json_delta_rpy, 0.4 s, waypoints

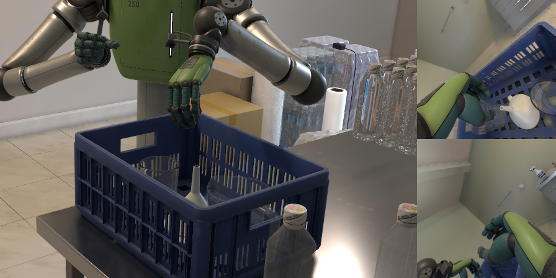R 440 17 359, 50 85 18, 80 -53 29, 24, tips 15 27 124, 21 66 125, 4 66 125, -13 68 121, -27 69 109. L 585 267 248, 12 23 -97, -94 33 -4, 28, tips 14 -25 124, 21 -69 126, 4 -68 125, -13 -69 122, -28 -71 110. Camera 1832 641 692, -91 -24 -35, -27 96 6

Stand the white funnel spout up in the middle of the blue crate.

{"right": {"position": {"x": 0.0, "y": -0.1, "z": 0.0}, "grip": 0.26, "thumb": {"thumb_x": 0.4, "thumb_y": -0.2, "thumb_z": -0.3}, "index": {"index_x": 0.0, "index_y": -0.1, "index_z": 0.0}, "middle": {"middle_x": 0.0, "middle_y": 0.1, "middle_z": 0.0}, "ring": {"ring_x": 0.0, "ring_y": 0.1, "ring_z": 0.0}, "little": {"little_x": 0.1, "little_y": -0.4, "little_z": 0.0}}, "left": {"position": {"x": -5.4, "y": -8.1, "z": 24.8}, "rotation": {"roll": -0.2, "pitch": 0.4, "yaw": 0.0}, "thumb": {"thumb_x": 0.2, "thumb_y": 0.6, "thumb_z": 0.0}, "index": {"index_x": 0.0, "index_y": -0.1, "index_z": 0.0}, "middle": {"middle_x": 0.0, "middle_y": -0.4, "middle_z": 0.0}, "ring": {"ring_x": 0.0, "ring_y": -0.1, "ring_z": 0.0}, "little": {"little_x": 0.1, "little_y": -0.2, "little_z": 0.0}}}
